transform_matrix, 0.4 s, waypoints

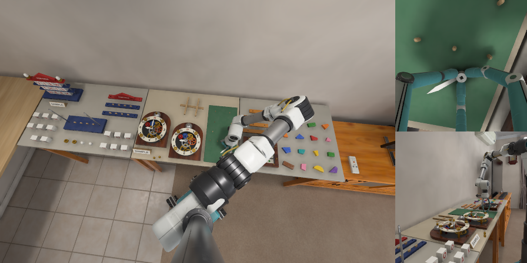R 177 -453 20, 0 0 -100, -88 -48 0, 13, tips 0 -12 199, 12 7 199, -11 6 199. Base. Head -39 67. Camera 18 -49 1229, 30 -24 -92, -62 -78 0
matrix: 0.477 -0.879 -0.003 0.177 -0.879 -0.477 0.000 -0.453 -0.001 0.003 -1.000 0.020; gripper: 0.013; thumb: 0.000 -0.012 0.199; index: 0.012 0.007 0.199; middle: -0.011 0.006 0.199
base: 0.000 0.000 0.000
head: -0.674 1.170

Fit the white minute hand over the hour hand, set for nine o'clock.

matrix: 0.325 -0.946 -0.004 0.187 -0.946 -0.325 0.002 -0.442 -0.003 0.003 -1.000 0.049; gripper: 0.000; thumb: 0.000 -0.005 0.197; index: 0.003 0.002 0.196; middle: -0.002 0.001 0.196
